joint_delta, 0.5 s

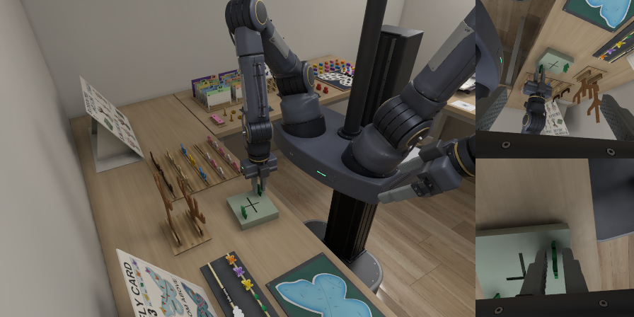R joints -27 50 -5 124 -46 20 -9, 331 -65 50, 0 0 -100, -98 21 0, 18. L joints -8 -6 -52 112 18 80 -125, 283 329 313, 18 -66 -73, 97 26 0, 110. Torso joints 579. Base. Camera 816 547 731, -45 -68 -58, -82 57 -4

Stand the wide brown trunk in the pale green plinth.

R585401602436580666365500 L500501500500501500499500 B500500500
